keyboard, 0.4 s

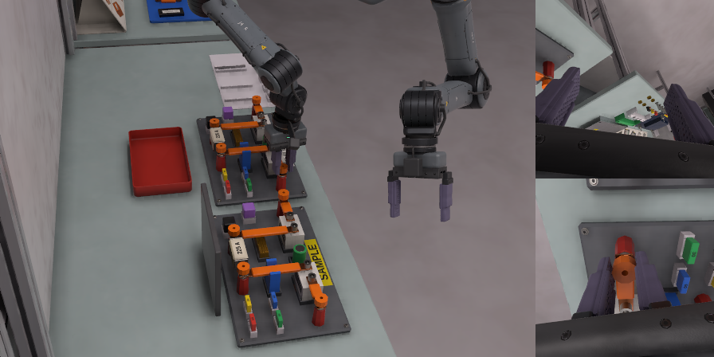R 83 1008 1343, 0 100 0, -93 0 -37, 26. L 344 860 1009, 6 86 -51, 82 -34 -47, 94. Base. Camera 1098, 3 61 79, 100 -5 0

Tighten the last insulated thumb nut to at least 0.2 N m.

R> e45 x26
